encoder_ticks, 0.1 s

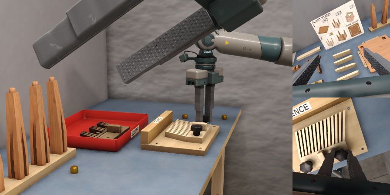R joints 89 45 -80 78 -92 99 51, 696 -365 58, 0 0 -100, -31 -95 0, 32. L joints 8 87 50 137 -98 101 35, 437 508 350, 81 20 -55, 8 -97 -24, 128. Torso joints 568. Base. Camera 185 825 397, 51 -83 -20, -85 -52 0
3064,2562,1140,2940,997,3174,2628,32,2144,3037,2612,3609,928,3198,2443,128,568,0,0,2048

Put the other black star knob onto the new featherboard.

3058,2564,1149,2942,995,3181,3066,0,2145,3037,2613,3609,929,3199,2443,128,568,0,0,2048
